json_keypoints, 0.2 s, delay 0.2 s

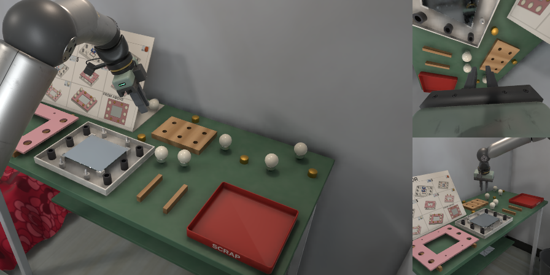R 630 31 163, 23 -29 -93, 87 48 6, 20. Base. Camera -82 -535 702, 72 37 -58, 48 -88 3
{"arm": {"points": [603.3, 66.1, 274.4, 613.2, 21.9, 161.5, 647.7, 41.0, 164.0]}, "base": [0.0, 0.0, 0.000]}

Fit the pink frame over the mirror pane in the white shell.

{"arm": {"points": [566.9, 89.4, 276.0, 577.3, 60.9, 158.2, 613.3, 76.2, 164.3]}, "base": [0.0, 0.1, 0.000]}
